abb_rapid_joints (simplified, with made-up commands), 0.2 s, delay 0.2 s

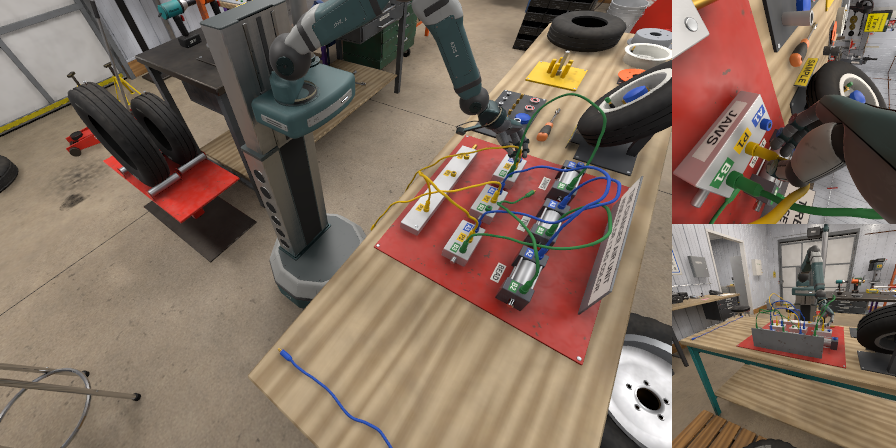R joints -30 54 96 -22 -64, 658 314 936, 68 -24 -69, 24 97 -9, 13, tips 14 33 124, 24 60 125, 7 61 125. Torso joints 738. Base. Camera 737 -576 1570, -45 44 -78, 77 63 -8
MoveAbsJ [-29.7,54.3,95.6,-22.4,-64.5], v10, fine, tool0;
g_MoveTo 13.0;
Set_thumb [14.5,32.7,124.1];
Set_index [23.7,60.3,125.3];
Set_middle [6.5,61.1,125.3];
Set_torso [738.4];
Set_base [0.0,0.0,0.0];

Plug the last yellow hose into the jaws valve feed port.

MoveAbsJ [-29.7,56.0,98.9,-35.3,-64.6], v300, fine, tool0;
g_MoveTo 8.9;
Set_thumb [14.5,31.9,124.1];
Set_index [23.7,55.3,125.3];
Set_middle [6.5,56.1,125.3];
